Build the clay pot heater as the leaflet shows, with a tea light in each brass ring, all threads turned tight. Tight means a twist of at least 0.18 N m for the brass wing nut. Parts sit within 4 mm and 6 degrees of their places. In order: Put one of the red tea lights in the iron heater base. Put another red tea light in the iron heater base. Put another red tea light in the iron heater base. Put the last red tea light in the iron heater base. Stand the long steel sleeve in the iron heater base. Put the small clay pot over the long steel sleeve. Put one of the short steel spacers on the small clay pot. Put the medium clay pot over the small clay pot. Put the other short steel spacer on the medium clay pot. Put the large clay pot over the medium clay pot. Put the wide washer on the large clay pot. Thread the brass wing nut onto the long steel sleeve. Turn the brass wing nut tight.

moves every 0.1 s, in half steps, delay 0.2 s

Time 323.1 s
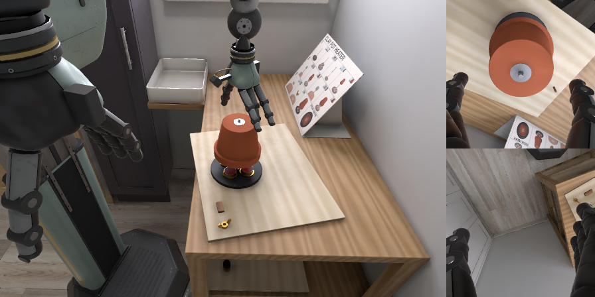C539 R459559303500600500530500595126t500425645i523574647m500574647r477574647e398477261 L511602411501600499442501582126t500575645i523397629m500426647r477397629e504502479

L483478466500540500500t500492500m500508500
L475480449500552500500t500490500m500510500
L472482435500558500500t500490499m500510499
L473488427500562500500t500492499m500511499
L476498421500564500500t500494499m500511499e513488413
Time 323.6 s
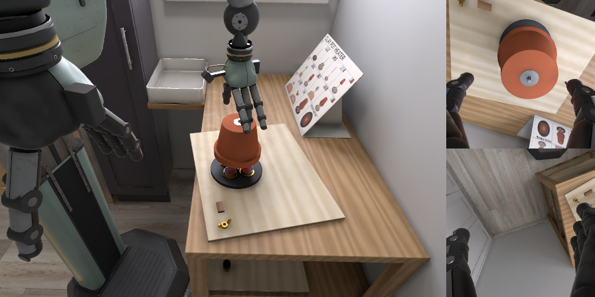C539 R459559303500600500530500595126t500425645i523574647m500574647r477574647e399477261 L507597402500600499472501596111t500566646i523397629m500437647r477397629e507499469

L476508419500562500500t500494500m500511500e509490406
L482518420500562500500t500494500m500511501
L484530420500562500500t500492500m500511501
L488548420500562500500t500491500m500512500
L492564423498560500500t500491500m500510500
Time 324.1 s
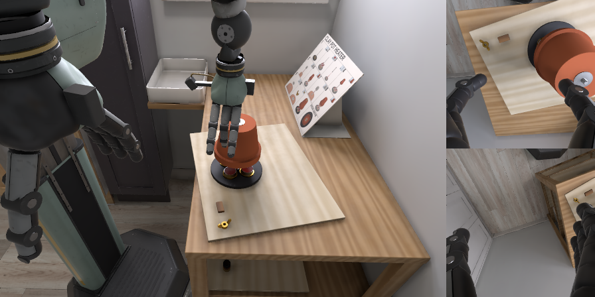C539 R459559302500600500530500595126t500425645i523574647m500574647r477574647e399477261 L502599380500600500530500595085t500556645i523397629m500453647r477397629e509498444

L497582431498556500500t500491500m500504500e493544411
L498598440498554500500t500491500m500503500
L501606454498544500500t500491500m500502500
L501612466498536498500t500491500
L502602482498526498500t500500499i500501501m500505500r500501501
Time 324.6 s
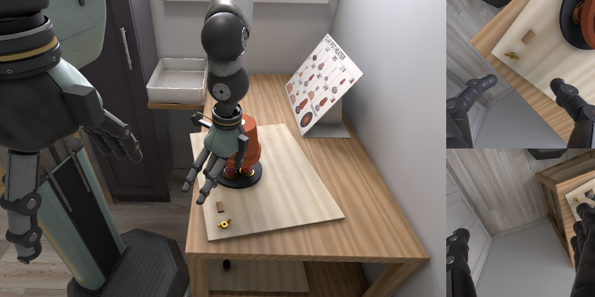C539 R459559302500600500530500595126t500425645i523574647m500574647r477574647e399477261 L500621360499600500574500567063t500545645i523397629m500463647r477397629e507511421

L501590492498518500500t500497499i500504503m500510498r500504503e487556465
L500568498498510500500t500498500i500500501m500500499r500500501e490544481
L498542502t500496500m500497500e493530487
L498520504e496516496
hold
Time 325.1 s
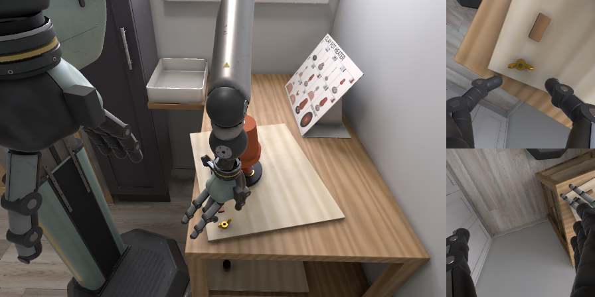C539 R459559302500600500530500595126t500425645i523574647m500574647r477574647e399477261 L501645356499600500585501552052t500539645i523399630m500469646r477399630e504525413

hold
L500498502
hold
L498502504
L495506506
L495510506
